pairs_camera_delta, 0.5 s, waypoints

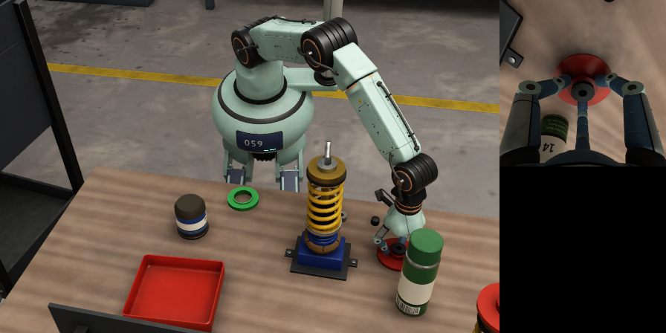R 367 204 1383, 3 75 66, 100 -4 0, 41, tips 0 -28 146, 24 15 146, -25 14 146. Base. Camera 1097, -4 -76 -65

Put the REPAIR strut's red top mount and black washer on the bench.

position x=+0 y=+4 z=+4 rotation rx=-0.1 ry=+0.1 rz=+0.0 grip=+11 thumb thumb_x=+0 thumb_y=-5 thumb_z=+0 index index_x=+5 index_y=+3 index_z=+1 middle middle_x=-5 middle_y=+2 middle_z=+0 | base forward=+0 left=+0 turn_left=+0.0
